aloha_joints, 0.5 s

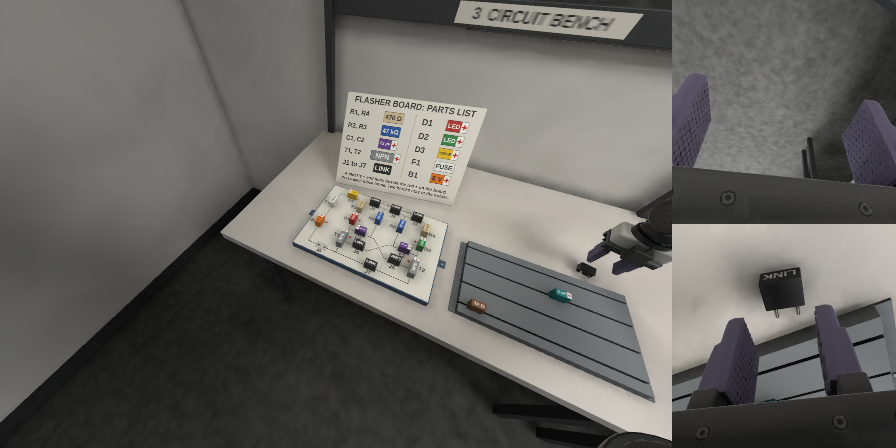R joints 66 113 -87 86 101 -71 -142, 190 -770 48, 0 -1 -100, -92 -39 0, 42. L joints 116 62 -100 85 101 -104 64, 526 452 264, 0 0 -100, 64 -77 0, 94. Torso joints 230. Base. Head -25 52. Camera 228 -32 553, 56 -26 -79, -42 -91 0
[2.028, 1.081, -1.750, 1.491, 1.764, -1.809, 1.109, 1.00, 1.151, 1.973, -1.520, 1.493, 1.762, -1.246, -2.482, 0.45, 0.230, 0.000, 0.000, 0.000, -0.435, 0.905]

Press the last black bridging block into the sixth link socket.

[2.028, 1.081, -1.750, 1.491, 1.764, -1.810, 1.109, 1.00, 1.149, 1.966, -1.547, 1.489, 1.767, -1.219, -2.486, 0.58, 0.230, 0.000, 0.000, 0.000, -0.435, 0.906]
